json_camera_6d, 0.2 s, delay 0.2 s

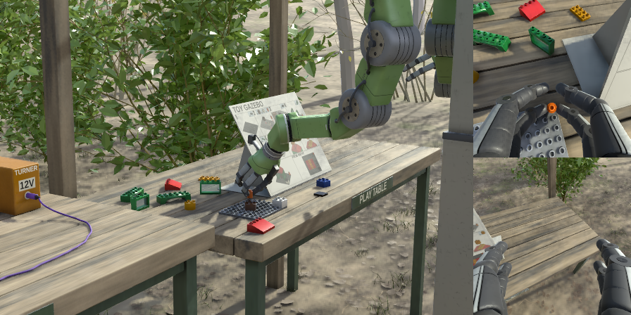R 630 -288 2514, -43 42 80, 84 -12 52, 126, tips 18 -74 147, 18 74 147, -18 74 147, -18 -74 147. L 33 86 2170, -42 66 62, 74 -14 65, 9, tips 18 12 147, 18 -12 147, -18 -14 147, -18 14 147. Base. Camera 585, 0 -98 -21
{"right": {"position": [0.630, -0.288, 2.514], "rotation": [-0.317, -0.900, 0.300, 0.845, -0.124, 0.520], "gripper": 0.126, "thumb": [0.018, -0.074, 0.147], "index": [0.018, 0.074, 0.147], "middle": [-0.018, 0.074, 0.147], "ring": [-0.018, -0.074, 0.147]}, "left": {"position": [0.033, 0.086, 2.170], "rotation": [-0.516, -0.740, 0.432, 0.744, -0.137, 0.654], "gripper": 0.009, "thumb": [0.018, 0.012, 0.147], "index": [0.018, -0.012, 0.147], "middle": [-0.018, -0.014, 0.147], "ring": [-0.018, 0.014, 0.147]}, "base": [0.000, 0.000, 0.000]}

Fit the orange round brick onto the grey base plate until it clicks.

{"right": {"position": [0.630, -0.288, 2.514], "rotation": [-0.317, -0.900, 0.299, 0.845, -0.124, 0.520], "gripper": 0.126, "thumb": [0.018, -0.074, 0.147], "index": [0.018, 0.074, 0.147], "middle": [-0.018, 0.074, 0.147], "ring": [-0.018, -0.074, 0.147]}, "left": {"position": [0.033, 0.091, 2.171], "rotation": [-0.516, -0.740, 0.432, 0.744, -0.137, 0.654], "gripper": 0.009, "thumb": [0.018, 0.012, 0.147], "index": [0.018, -0.013, 0.147], "middle": [-0.018, -0.006, 0.144], "ring": [-0.018, 0.007, 0.144]}, "base": [0.000, 0.000, 0.000]}
